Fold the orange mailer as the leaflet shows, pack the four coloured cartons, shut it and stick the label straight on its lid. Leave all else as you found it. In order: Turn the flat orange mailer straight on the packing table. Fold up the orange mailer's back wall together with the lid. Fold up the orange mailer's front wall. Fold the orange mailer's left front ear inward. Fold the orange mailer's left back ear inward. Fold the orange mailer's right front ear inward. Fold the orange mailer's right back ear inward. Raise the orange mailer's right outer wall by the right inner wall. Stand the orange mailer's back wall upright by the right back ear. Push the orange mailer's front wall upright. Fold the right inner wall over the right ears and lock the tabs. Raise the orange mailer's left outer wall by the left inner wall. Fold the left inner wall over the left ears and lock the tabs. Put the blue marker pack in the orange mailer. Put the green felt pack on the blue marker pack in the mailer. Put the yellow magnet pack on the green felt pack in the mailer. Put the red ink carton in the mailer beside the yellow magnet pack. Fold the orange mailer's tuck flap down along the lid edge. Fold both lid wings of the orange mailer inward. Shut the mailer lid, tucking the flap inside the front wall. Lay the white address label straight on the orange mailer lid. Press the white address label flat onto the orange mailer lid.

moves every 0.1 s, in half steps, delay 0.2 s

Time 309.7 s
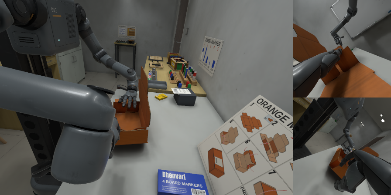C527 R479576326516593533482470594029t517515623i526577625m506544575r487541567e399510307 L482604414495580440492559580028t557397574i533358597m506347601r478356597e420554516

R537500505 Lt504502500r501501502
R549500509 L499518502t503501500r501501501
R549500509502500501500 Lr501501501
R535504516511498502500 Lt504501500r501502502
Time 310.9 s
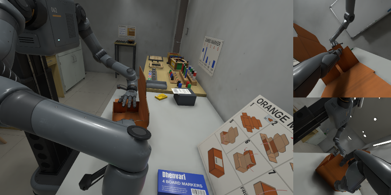C527 R489581340508575566478437574028t517515623i526577625m506544575r487541567e418526319 L482604414496581441493559581028t558397574i533358597m506347601r478356597e420554517

R495516540e503516509 Lt504502500r501499497
R495508540496500499500e469504485 Lt503501500r501499497
R492502541484504499500 Lr500499496
R492498541477506499500 Lr500498495
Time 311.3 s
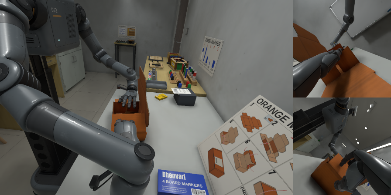C527 R488585349504564577476426563029t517515623i526578625m506544575r487541567e424532325 L482604414496581441493559581028t558397574i533358597m506347601r478356598e420554517

R492498541475506498500 Lt504502500r500498494
R492500541478506497500 Lr501499496
R493500539481504497500 Lr501500498
R497500527 Lt505503501r501500500
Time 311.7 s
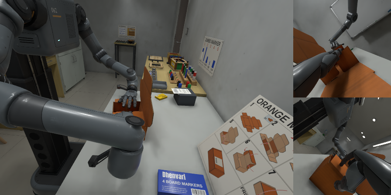C527 R486585358508576565478438575029t517515623i526577625m506544575r487541567e413530319 L482604414495581441492559581028t557397574i533358597m506347601r478354593e420554517

Lt506503501r501500501
R502502501500500500500 Lt507503501r501500502
Lr501501502
L496516502t505503500r501501502
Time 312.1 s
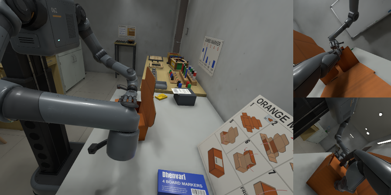C527 R485585362510580559479443580029t517515623i526578625m506544575r487541567e408529317 L482604414495580441492559581029t558397574i533358597m506347601r478354592e420554517

L493516503503500499500t502501500r501501502
L492514502502500504500t501501500r501501503
Ri500500501 L492512502501502506500t505502500r501501503
L492512502500502507500t504502500r501502503
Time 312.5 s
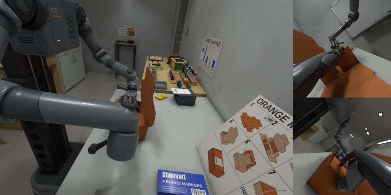C527 R485585362510580559478443580029t517515623i526578625m506544575r487541567e408529317 L481604414494580441491559581028t558397574i533358597m506347601r478354594e420554517

L493512500501500506500t503501501r501502503
Ri500499500 Lr501502503
Lt494498501r501502504
Lr501502504
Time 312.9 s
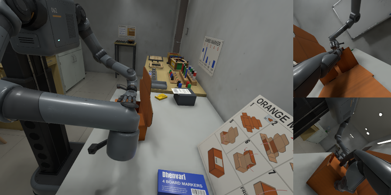C527 R485585362510580559478443580029t517515623i526578626m506544575r487541567e408529317 L480604414491580440489559580029t559398574i533358597m506347601r478355595e420555517

Lt495499500r501503504
Ri500499499 L501514503r501502502
Lr501502503
Lt500499499r501501502
